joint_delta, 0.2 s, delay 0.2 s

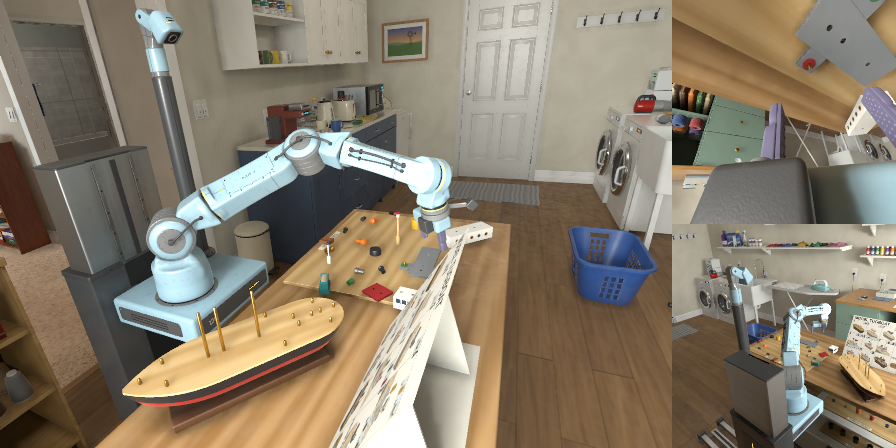R joints -43 62 -58 63 38 83 99, 708 249 960, 17 18 -97, -72 69 1, 72. Torso joints 506. Base. Camera 841 -626 1390, -40 83 -39, 91 41 -6

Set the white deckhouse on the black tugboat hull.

B500613501
